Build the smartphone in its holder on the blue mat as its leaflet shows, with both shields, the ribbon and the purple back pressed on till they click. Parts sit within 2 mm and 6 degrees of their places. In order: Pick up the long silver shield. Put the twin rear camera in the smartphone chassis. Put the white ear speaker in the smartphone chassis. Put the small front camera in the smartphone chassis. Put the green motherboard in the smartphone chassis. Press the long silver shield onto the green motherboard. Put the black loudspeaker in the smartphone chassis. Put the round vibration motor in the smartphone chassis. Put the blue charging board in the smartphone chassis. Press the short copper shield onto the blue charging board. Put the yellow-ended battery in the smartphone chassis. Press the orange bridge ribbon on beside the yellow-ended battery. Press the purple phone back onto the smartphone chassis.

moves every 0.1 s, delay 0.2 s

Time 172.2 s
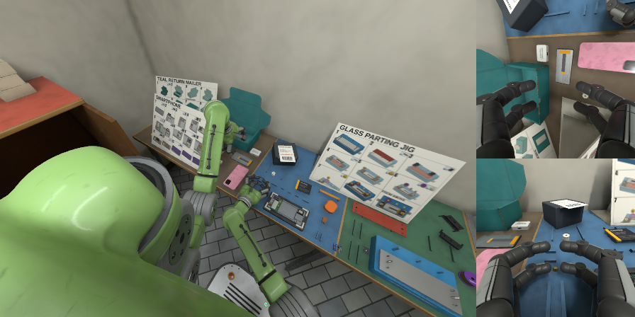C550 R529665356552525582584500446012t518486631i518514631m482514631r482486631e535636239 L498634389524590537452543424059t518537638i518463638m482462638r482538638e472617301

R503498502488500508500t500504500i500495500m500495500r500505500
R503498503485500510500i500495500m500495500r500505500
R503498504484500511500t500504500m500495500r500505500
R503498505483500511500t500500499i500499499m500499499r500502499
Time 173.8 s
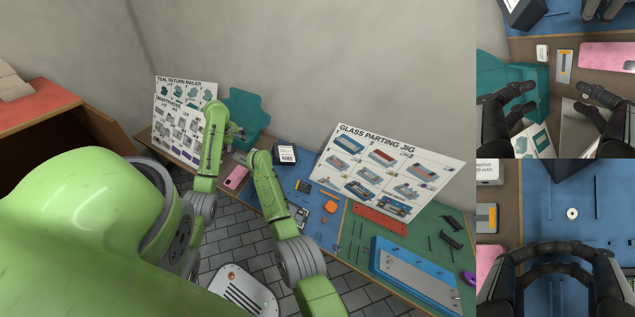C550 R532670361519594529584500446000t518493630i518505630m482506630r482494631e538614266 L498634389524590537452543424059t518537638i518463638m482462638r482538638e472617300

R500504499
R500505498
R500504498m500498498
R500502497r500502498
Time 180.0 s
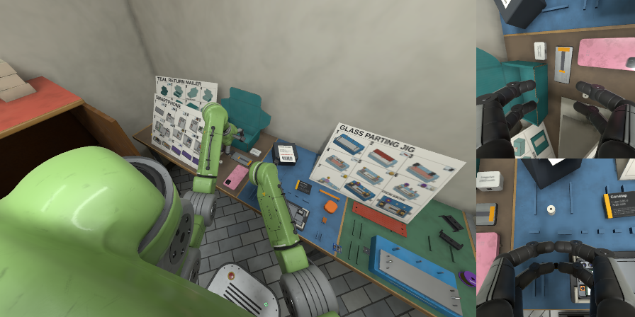C550 R538661348523589540584503446000t518492630i518505630m482510631r482490631e541621249 L496638390524590536451543424059t518537638i518463638m482462638r482538638e471619301

R534500458498500504500 L491514506
R533502458498501504500 L491515506
R530505460499501504500 L492513505
R527508464499500504500 L493510504
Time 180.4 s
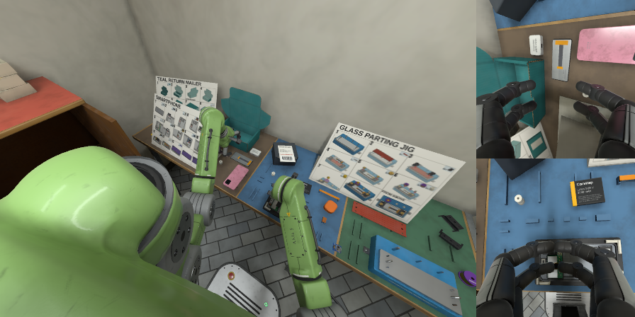C550 R551661331517590539584508446000t518492630i518505630m482510631r482490631e548624232 L492644393524590536451543424059t518537638i518463638m482462638r482538638e470621302

R522512472499500503500 L494508503
R516515480 L495507502
R509515489 L496506501
R504512494499500500500e500500495 L498503501
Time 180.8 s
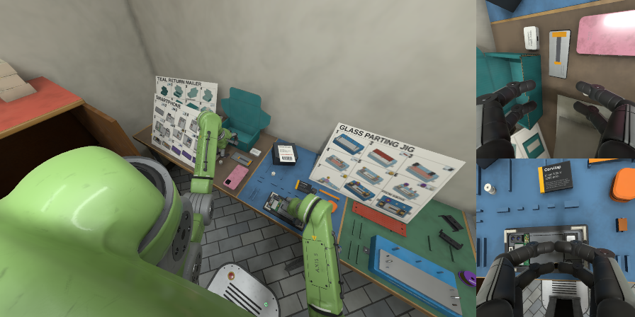C550 R562665316511592538583512446000t518492630i518505630m482510631r482490631e550626217 L489649396524590536451544424059t518537638i518463638m482462638r482538638e469623303

R501507497e500499498 L499501500
Re500499500
hold
hold
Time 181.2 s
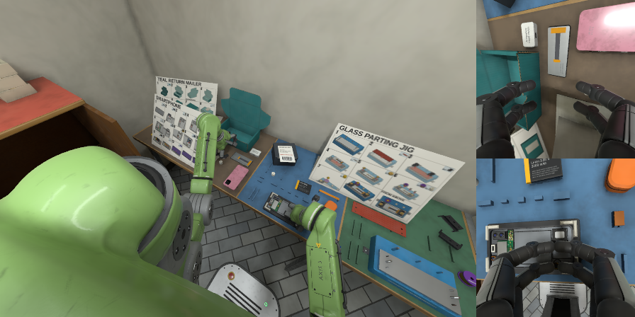C550 R564670314511592537583512446000t518492630i518505630m482510631r482490631e550627215 L488651397524590537451544424059t518537638i518463638m482462638r482538638e469624302

hold
R501500500
R502501500
R502501500
R501502499
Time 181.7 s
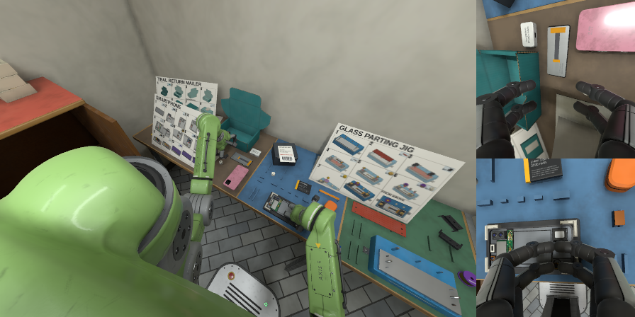C550 R564670314511592537583512446000t518492630i518505630m482510631r482490631e550627215 L488651397524590537452544424059t518537638i518463638m482462638r482538638e469624302

hold
hold
R501502499
hold
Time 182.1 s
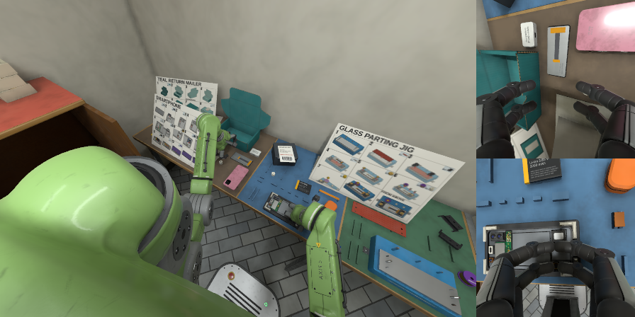C550 R565670315512592538583512446000t518492630i518505630m482510631r482490632e550627216 L488651397524590537452544424059t518537638i518463638m482462638r482538638e469624302

R502502499
hold
hold
hold
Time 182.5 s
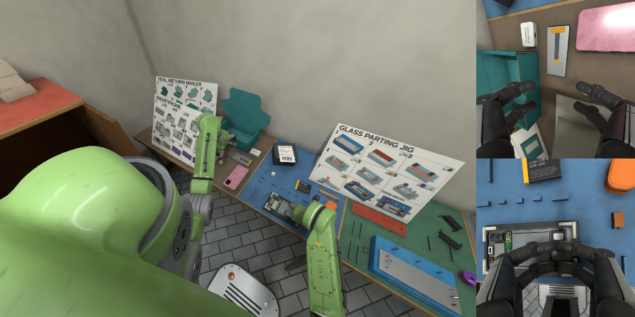C550 R565670315512592537583511446000t518492630i518505630m482510631r482490632e550627216 L488651397524590537452544424059t518537638i518463638m482462638r482538638e469624302

Rt500499500i500500499m500497498r500503497
Rt500497500i500504500m500501499r500500498
Rt500495501i500507501m500503500r500497499
Ri500507501
Rm500504501
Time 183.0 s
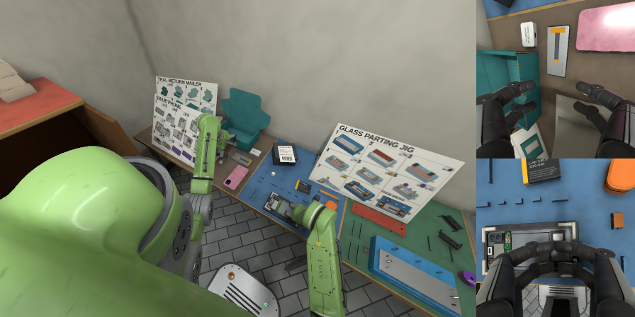C550 R565670315512592537583511446000t518491630i518506630m482510630r482489631e550627216 L488651397524590537452544424059t518537638i518463638m482462638r482538638e469624302

Rm500504501
Rm500504501
R500500498
R499496497
